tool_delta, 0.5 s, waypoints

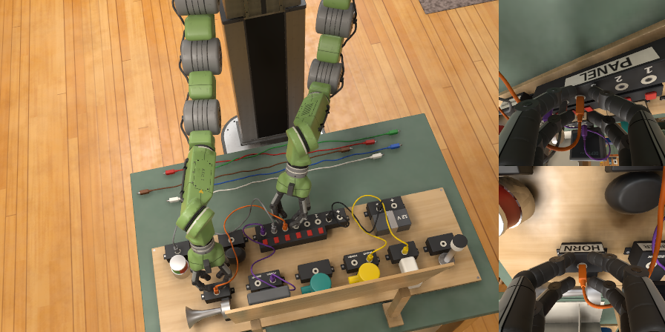R -205 1418 451, 6 95 -31, 98 0 19, 14, tips 18 -15 147, 18 15 147, -18 17 146, -18 -17 146. L 0 1424 629, -18 83 -53, 95 0 -32, 14, tips 18 15 147, 18 -15 147, -18 -17 147, -18 17 147. Base. Camera 1496, -7 87 49, 100 8 0

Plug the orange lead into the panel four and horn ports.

R511500466501501498501t500500500i500501500m500501500r500501500 L501500464500502502501t500500500i500499500m500501500r500499501 B500500500
